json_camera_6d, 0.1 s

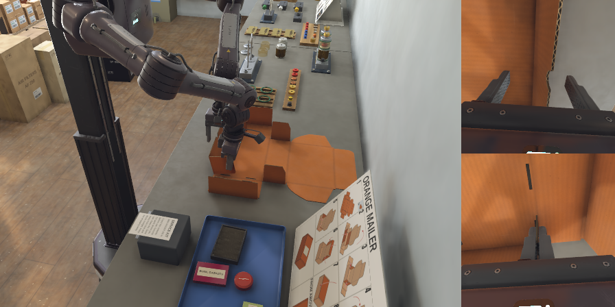R -3 41 1240, -9 77 63, -22 60 -77, 3. L -35 -49 1375, -3 78 62, -97 -16 16, 85. Base. Camera 851, 1 -79 -62
{"right": {"position": [-0.003, 0.041, 1.240], "rotation": [0.971, 0.212, -0.114, -0.222, 0.604, -0.765], "gripper": 0.003}, "left": {"position": [-0.035, -0.049, 1.375], "rotation": [-0.223, 0.602, -0.767, -0.975, -0.159, 0.158], "gripper": 0.085}, "base": [0.000, 0.000, 0.000]}

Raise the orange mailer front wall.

{"right": {"position": [-0.005, 0.044, 1.243], "rotation": [0.970, 0.214, -0.116, -0.225, 0.603, -0.765], "gripper": 0.005}, "left": {"position": [-0.035, -0.049, 1.375], "rotation": [-0.222, 0.602, -0.767, -0.975, -0.160, 0.157], "gripper": 0.082}, "base": [0.000, 0.000, 0.000]}
